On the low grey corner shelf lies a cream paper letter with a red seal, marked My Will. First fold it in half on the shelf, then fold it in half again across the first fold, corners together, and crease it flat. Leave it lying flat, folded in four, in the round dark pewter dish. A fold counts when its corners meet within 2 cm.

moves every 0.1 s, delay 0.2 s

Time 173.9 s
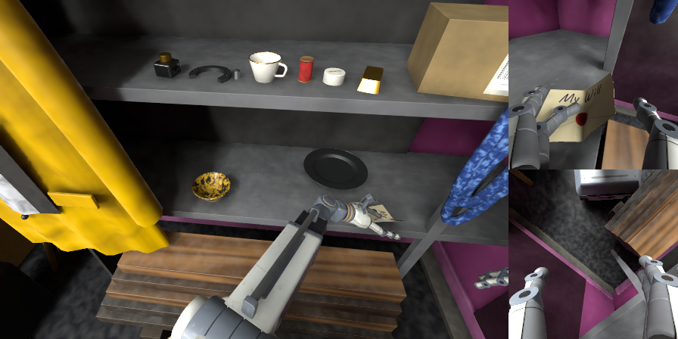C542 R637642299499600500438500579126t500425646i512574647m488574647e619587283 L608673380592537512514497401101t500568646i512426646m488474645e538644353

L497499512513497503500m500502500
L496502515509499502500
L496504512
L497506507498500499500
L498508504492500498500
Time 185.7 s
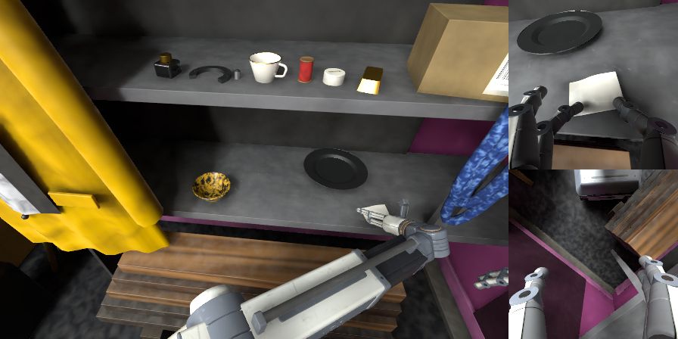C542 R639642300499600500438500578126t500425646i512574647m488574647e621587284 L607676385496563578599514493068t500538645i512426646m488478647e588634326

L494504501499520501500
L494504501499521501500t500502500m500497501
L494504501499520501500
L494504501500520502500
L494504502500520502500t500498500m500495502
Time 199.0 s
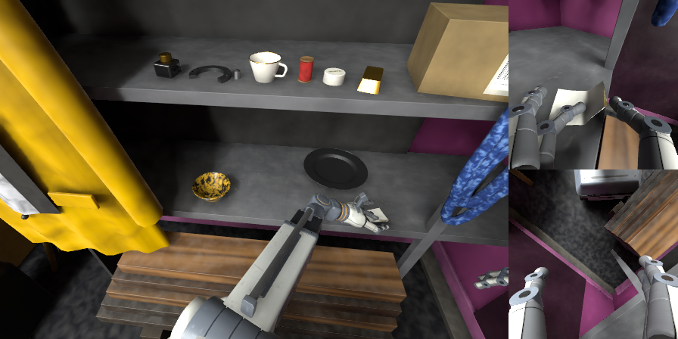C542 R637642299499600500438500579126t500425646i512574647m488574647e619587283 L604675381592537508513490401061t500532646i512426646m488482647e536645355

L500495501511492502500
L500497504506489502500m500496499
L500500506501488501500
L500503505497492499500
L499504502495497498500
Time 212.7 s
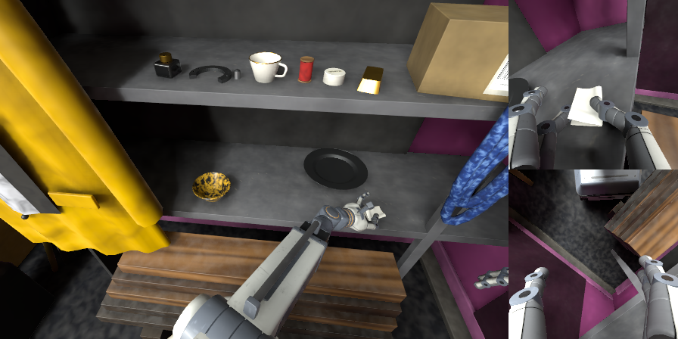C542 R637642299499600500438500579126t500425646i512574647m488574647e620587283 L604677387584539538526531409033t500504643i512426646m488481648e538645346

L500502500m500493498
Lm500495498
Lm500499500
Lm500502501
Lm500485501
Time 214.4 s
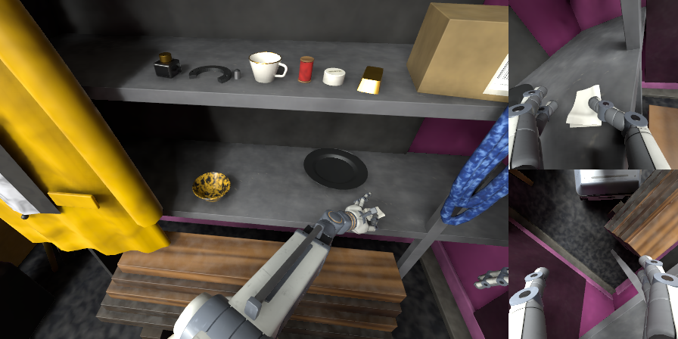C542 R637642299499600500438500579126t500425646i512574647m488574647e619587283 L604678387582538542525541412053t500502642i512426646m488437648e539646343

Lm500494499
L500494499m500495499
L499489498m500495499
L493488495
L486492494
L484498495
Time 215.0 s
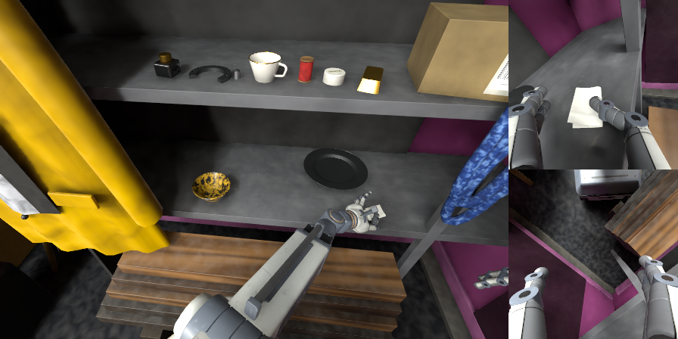C542 R637642299499600500438500579126t500425646i512574647m488574647e619587283 L604675387582539542525541412060t500503643i512426646m488427647e539645343

L488504497
L493508500
L497510501
L499507501
L500502500
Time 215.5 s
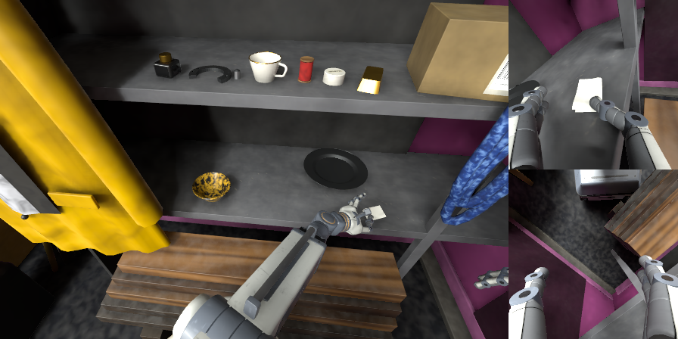C542 R637642299499600500439500579126t500425646i512574647m488574647e619587283 L598677385582538542525541413060t500503643i512426646m488426646e534644341

L500496499t500503501
L500489499t500505502
L499484504t500504502
L497484510t500501500
L497491512t500499499
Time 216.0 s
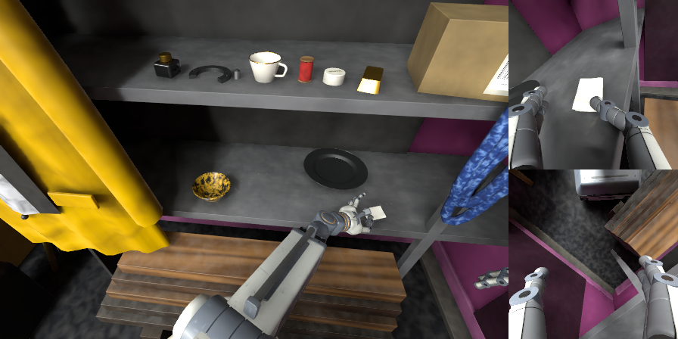C542 R637642299499600500438500579126t500425646i512574647m488574647e619587283 L598675385582539542525541412062t500505643i512426646m488426646e534644341

L498499509t500498499
L498506505t500499500
L498509502
L499511501
L500511501
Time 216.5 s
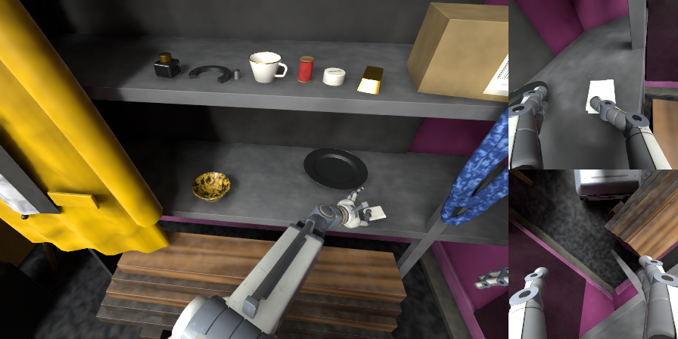C542 R637642299499600500439500579126t500425646i512574647m488574647e619587283 L597674390582539542525541412061t500504643i512426646m488426646e534643344

L500507500
hold
Lt500502501
L499501500t500504502
Lt500505502
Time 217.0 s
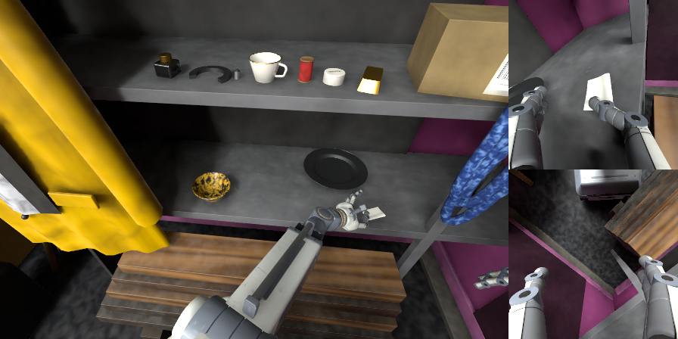C542 R639640299499600500438500579126t500425646i512574647m488574647e621585283 L599676390582538542525541413059t500502642i512426646m488426646e535644345

Lt500506502
Lt500506502
L500498499t500507502
L500491498t500507503
L502485497
L506481497t500499501
L512483496t500496499
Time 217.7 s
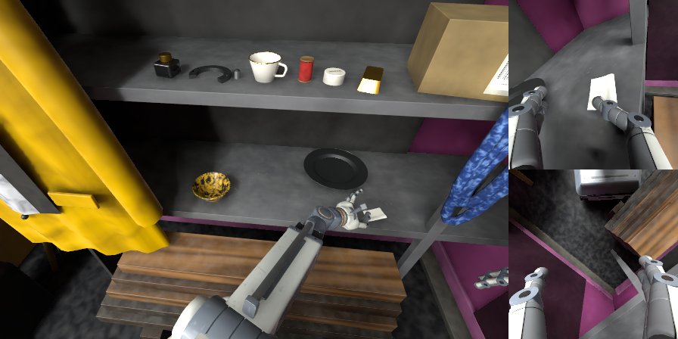C542 R637642299499600500438500579126t500425646i512574647m488574647e619587283 L597676390582539542525541412065t500508644i512426646m488426646e534645345

L518487496t500495498
L523492496
L526498496
L522502497
L512502499
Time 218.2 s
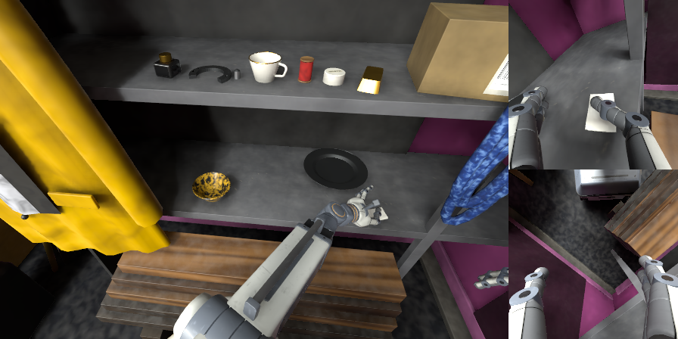C542 R637642299499600500438500579126t500425646i512574647m488574647e619587283 L605670388582539542525541412061t500504643i512426646m488426646e539640344

hold
hold
L499498499
L500499499
L502503497
L504509495
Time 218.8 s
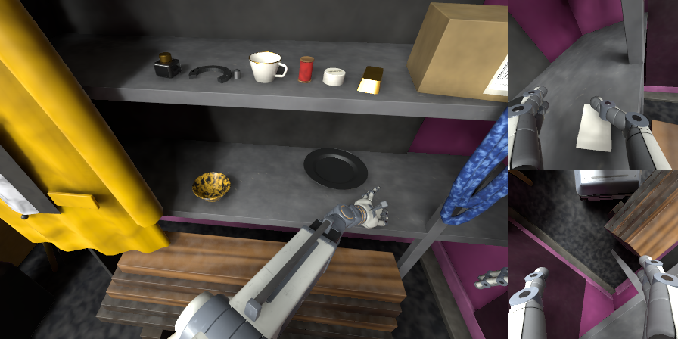C542 R637642299499600500438500579126t500425646i512574647m488574647e619587283 L610671388582539542525541412061t500504643i512426646m488426646e544641344

L504512495
L502511498
L500510499
L499510500
L499506499
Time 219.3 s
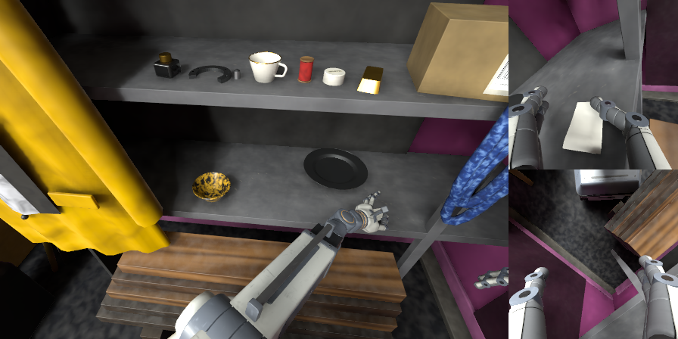C542 R637642299499600500438500579126t500425646i512574647m488574647e619587283 L611676387582539542525541413061t500504643i512426646m488426646e545644343

hold
Lt500503502
Lt500505502
Lt500506503
Lt500508503
Lt500509503
L500497499
L500488498t500509504
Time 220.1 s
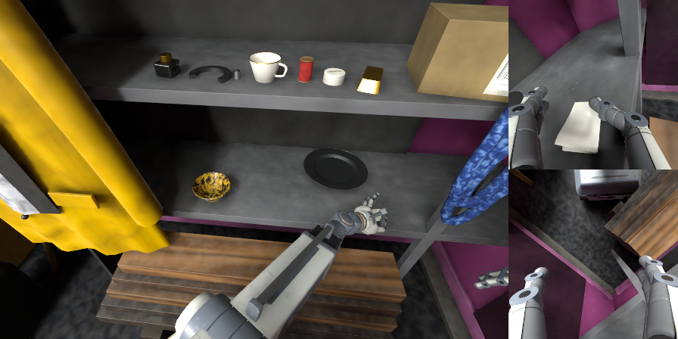C542 R637642299499600500438500579126t500425646i512574647m488574647e620587283 L611678387582538542525541412060t500503642i512426646m488426646e545646343

L499480498499501499500t500506503
L495477498496502498500t500499500
L490480500492504497500t500494498
L486483501488506496500
L484485502485507495500
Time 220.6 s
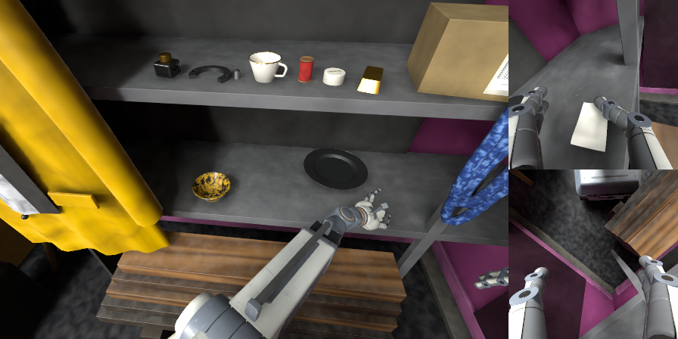C542 R637642299499600500439500579126t500425646i512574647m488574647e619587283 L610671386583539539524538411066t500509645i512426646m488426646e544641343

L483486502484507495500t500498499
L486488502487506496500
L492492501
hold
hold
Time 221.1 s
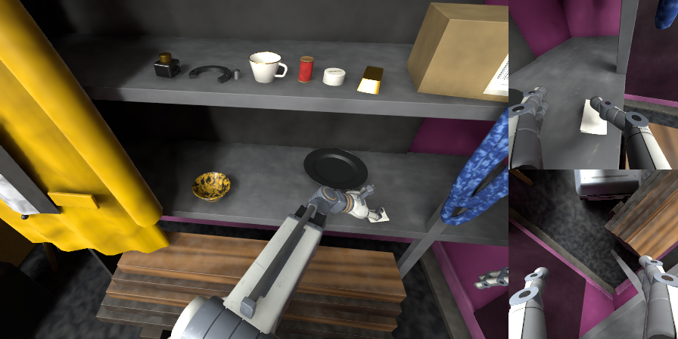C542 R637642299499600500439500579126t500425646i512574647m488574647e619587283 L603665386589540520516514402061t500504643i512426646m488426646e536636352

hold
Lt500515502i500502499m500502499
Lt500516503i500514504m500513504
L499499499t500516503i500518505m500518505
Lt500517501i500518504m500518504
Lt500516501i500518503m500518503
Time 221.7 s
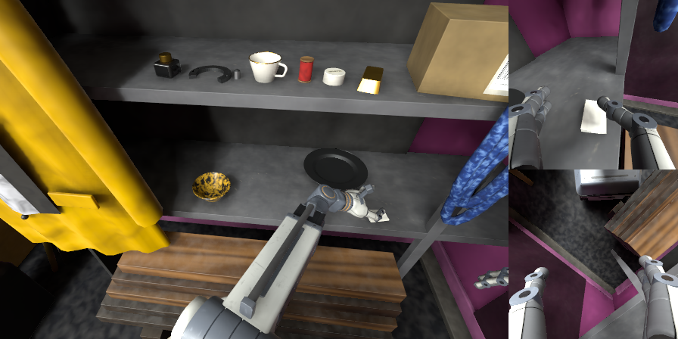C542 R637642299499600500438500579126t500425646i512574647m488574647e619587283 L603664386589540520516514402066t500517645i512434648m488433648e535635353

Lt500516500i500518502m500519502
Lt500513500i500518501m500518501
Lt500508499i500518500m500518500
Lt500504499i500518498m500518498
Li500516497m500518497
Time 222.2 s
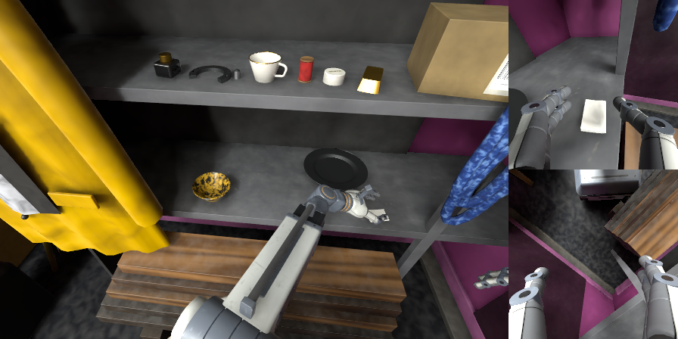C542 R637642299499600500438500579126t500425646i512574647m488574647e619587283 L603664386589540520516514402061t500539646i512462652m488461652e535635353

Li500512497m500518496
Li500509497m500515496
Li500507497
hold
hold
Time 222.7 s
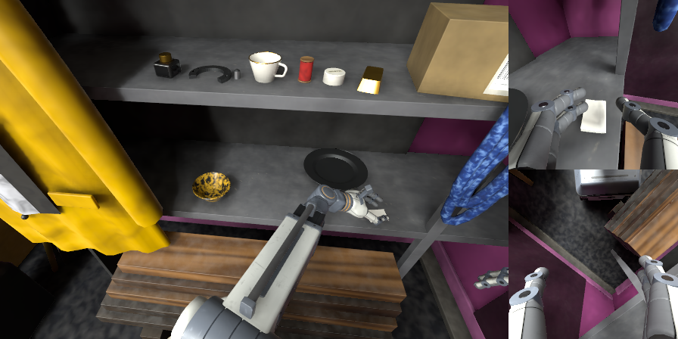C542 R637642299499600500438500579126t500425646i512574647m488574647e619587283 L603664386589540520516514402040t500542645i512482648m488487648e535635353

hold
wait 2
L503504503494504498500
L505509506489507496500
L505513507489507496500
L502513504493505497500
